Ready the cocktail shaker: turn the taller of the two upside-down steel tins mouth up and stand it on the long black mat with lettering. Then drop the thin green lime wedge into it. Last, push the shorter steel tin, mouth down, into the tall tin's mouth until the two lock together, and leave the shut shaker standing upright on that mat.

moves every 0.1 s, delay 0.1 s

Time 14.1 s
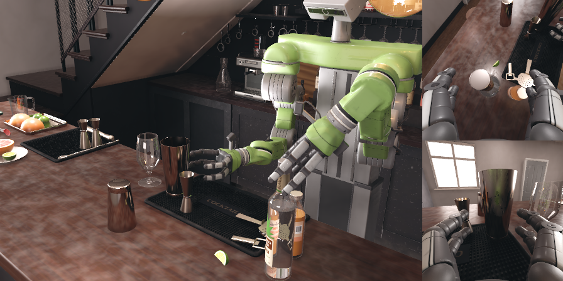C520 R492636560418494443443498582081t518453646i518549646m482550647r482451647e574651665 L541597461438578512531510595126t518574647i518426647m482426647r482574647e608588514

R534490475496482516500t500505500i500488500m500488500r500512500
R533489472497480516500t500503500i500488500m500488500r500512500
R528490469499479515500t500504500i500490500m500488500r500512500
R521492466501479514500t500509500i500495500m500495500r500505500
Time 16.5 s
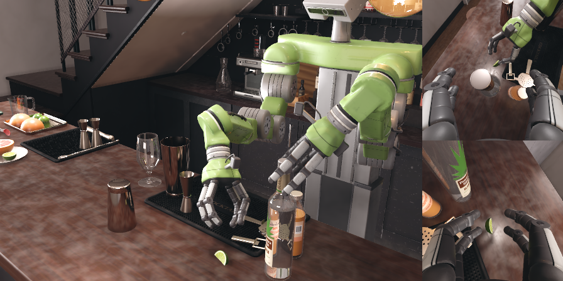C520 R509635473510580441411481459042t518471647i518529646m482529647r482471647e535607581 L541597461438578512531510595126t518574647i518426647m482426647r482574647e608588514

R502506500508501501500e499492486
R501507502e499503495
R500505503500501500500e499506498 Le498499498
Re499503498 Le499498498
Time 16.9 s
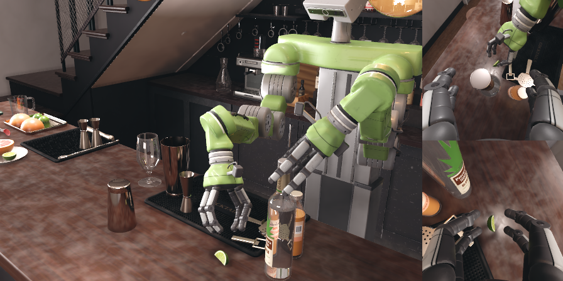C520 R510638473509586449411484458042t518471647i518529646m482529647r482471647e534603574 L541598461438578512531510595126t518574647i518426647m482426647r482574647e608588514

hold
hold
R501505501499499499500t500503500i500498500m500497500r500503500
R501510499498498499500t500505500i500495500m500495500r500505500
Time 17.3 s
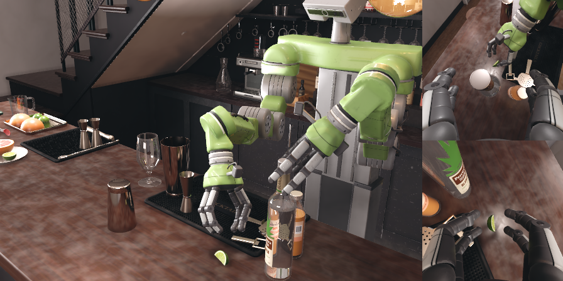C520 R510638473509585449410484458042t518471647i518529646m482529647r482471647e534604574 L541597461438578512531510595126t518574647i518426647m482426647r482574647e608587514

R500517498497498498500t500505500m500495500r500505500
R500520497496498498500t500501500i500499500m500499500r500501500
R501522498t500506498i500492498m500492498r500508498
R501520499t500501500i500498500m500499500r500501500
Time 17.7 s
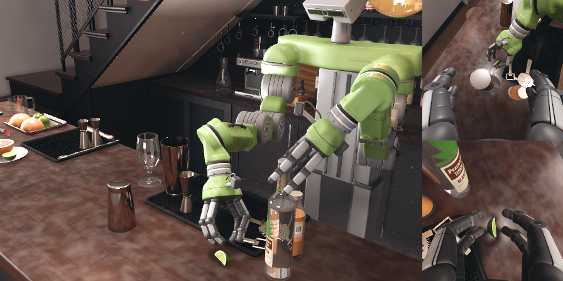C520 R510646471512583446411485456033t518476647i518525646m482524647r482476647e533608574 L541597461438578512531510595126t518574647i518426647m482426647r482574647e608587514

R502516500499500500500t500504499i500495499m500494499r500506499
R501512500t500498501i500502501m500502501r500498501
R501509501
R500505502
